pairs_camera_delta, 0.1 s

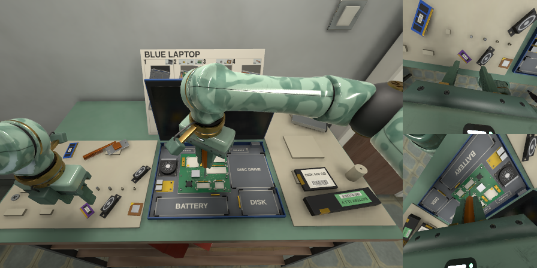R 11 68 449, 0 68 73, -86 -37 34, 16. L -300 159 434, 0 68 73, 100 2 -3, 47. Base. Head -1 47. Camera 508, 0 -68 -74

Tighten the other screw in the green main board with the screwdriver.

R: position x=+9 y=-1 z=+1 rotation rx=+0.5 ry=-15.4 rz=-16.7 grip=-3 | L: position x=+0 y=+0 z=+0 | base forward=+0 left=+0 turn_left=+0.0 | head pan=-0.1 tilt=+0.1
